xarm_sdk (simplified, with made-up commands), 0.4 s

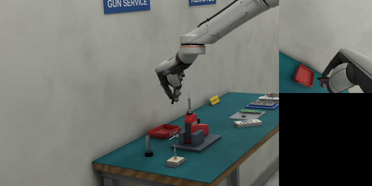R 689 -56 954, 14 -38 -91, 93 -25 25, 0, tips 21 52 176, 23 78 178, 9 63 96, -14 58 85, -31 57 77. Base. Camera -253 1314 1305, 62 -76 -20, -78 -62 -7
arm.set_servo_cartesian([689.1, -55.5, 954.1, 164.7, 18.9, 69.8])
arm.set_gripper_position(0)
arm.move_thumb(21.4, 52.1, 176.4)
arm.move_index(23.1, 77.7, 178.3)
arm.move_middle(8.6, 62.6, 96.1)
arm.move_ring(-14.0, 58.2, 85.1)
arm.move_little(-30.5, 57.4, 77.2)
base.move(0.0, 0.0, 0.0)

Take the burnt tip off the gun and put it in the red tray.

arm.set_servo_cartesian([750.2, -87.3, 896.0, 158.1, 13.6, 47.5])
arm.move_thumb(22.1, 57.4, 175.0)
arm.move_index(23.9, 72.4, 176.6)
arm.move_middle(8.6, 62.4, 95.8)
arm.move_ring(-14.1, 58.4, 84.7)
arm.move_little(-29.9, 56.8, 77.4)
base.move(-0.1, 0.0, 0.0)
